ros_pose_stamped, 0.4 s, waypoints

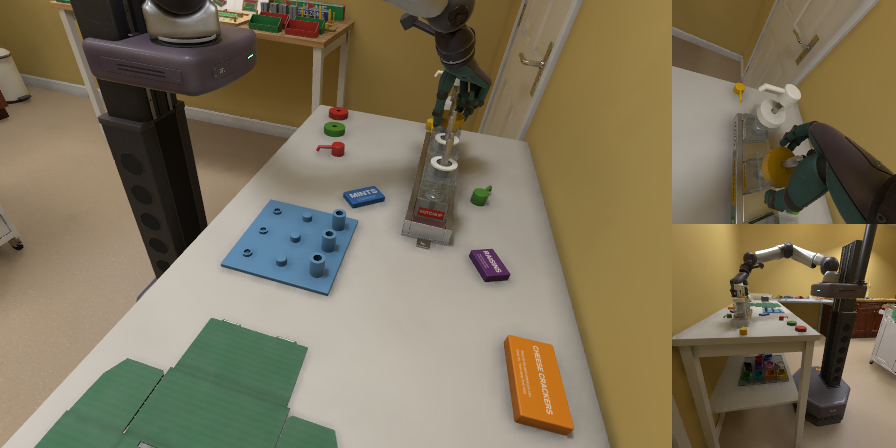R 622 70 1000, 0 -2 -100, 57 82 -2, 67, tips 15 6 124, 24 88 126, 6 87 125, -10 40 66, -22 39 59. Base. Camera 582 -708 1289, -18 76 -63, 96 28 7
pose: {position: {x: 0.6218, y: 0.0701, z: 1.0000}, orientation: {x: 0.300, y: 0.954, z: -0.012, w: 0.001}}
gripper: {position: 0.0670}
thumb: {thumb_x: 0.0150, thumb_y: 0.0056, thumb_z: 0.1244}
index: {index_x: 0.0237, index_y: 0.0877, index_z: 0.1258}
middle: {middle_x: 0.0059, middle_y: 0.0875, middle_z: 0.1252}
ring: {ring_x: -0.0101, ring_y: 0.0402, ring_z: 0.0658}
little: {little_x: -0.0216, little_y: 0.0389, little_z: 0.0594}
base: {forward: 0.0000, left: 0.0000, turn_left: 0.000}

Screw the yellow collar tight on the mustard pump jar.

pose: {position: {x: 0.6223, y: 0.0683, z: 1.0008}, orientation: {x: -0.129, y: 0.992, z: -0.002, w: 0.001}}
thumb: {thumb_x: 0.0151, thumb_y: 0.0057, thumb_z: 0.1244}
index: {index_x: 0.0237, index_y: 0.0876, index_z: 0.1258}
ring: {ring_x: -0.0101, ring_y: 0.0408, ring_z: 0.0658}
little: {little_x: -0.0206, little_y: 0.0395, little_z: 0.0595}
base: {forward: 0.0001, left: -0.0001, turn_left: 0.000}
